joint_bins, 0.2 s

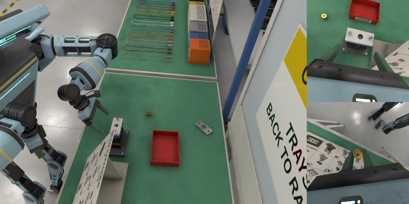R joints 116 43 -79 135 -78 98 -142, 329 -154 226, 0 0 -100, -81 59 0, 27. L joints 113 29 -99 129 -129 99 -66, 453 112 157, 59 14 -79, 23 -97 0, 103. Torso joints 447. Base. Camera 874 -534 1041, -20 68 -71, 95 32 4

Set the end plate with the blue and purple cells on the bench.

128 128 128 128 128 128 128 49 127 129 127 124 125 124 125 238 128 128 128 128
